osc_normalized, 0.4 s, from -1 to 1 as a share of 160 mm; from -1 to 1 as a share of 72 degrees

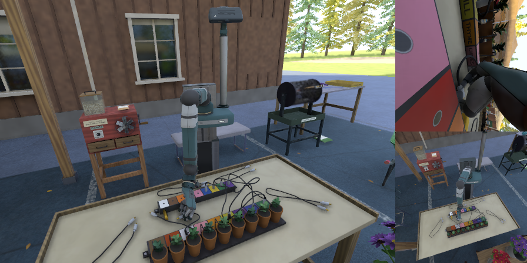R 611 -200 1, 23 -58 -79, 94 35 1, 3, tips 18 34 106, 19 59 107, 7 44 65. Base. Camera 1317 -181 712, -93 10 -37, 13 99 -5

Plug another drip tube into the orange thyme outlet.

[0.000, -0.005, 0.038, 0.000, 0.000, 0.000, 1.00, 0.013, 0.082, -0.049, 0.015, -0.064, -0.050, 0.000, 0.001, -0.015, 0.000, 0.000, 0.000]
